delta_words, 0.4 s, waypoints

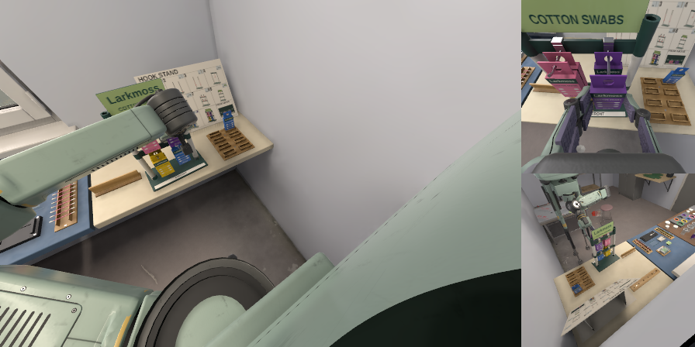R -286 350 462, -46 65 61, 79 0 61, 51. Base. Camera 592, 0 77 63, 100 0 0

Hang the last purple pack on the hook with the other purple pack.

R left 13 down 5 away 17 close 2
